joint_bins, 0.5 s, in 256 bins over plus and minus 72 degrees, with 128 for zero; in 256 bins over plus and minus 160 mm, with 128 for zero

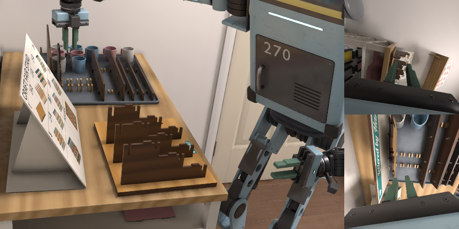R joints 96 79 -76 72 88 -90 97, 436 -639 178, 0 1 -100, -97 24 0, 20. L joints 54 51 -116 122 -83 -77 25, 308 139 51, 90 -43 1, -1 1 100, 24. Torso joints 462. Base. Camera 1312 583 724, -68 -57 -46, -68 72 12

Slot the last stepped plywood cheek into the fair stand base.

131 121 123 90 128 131 124 45 128 128 128 128 128 128 128 56 128 128 128 128
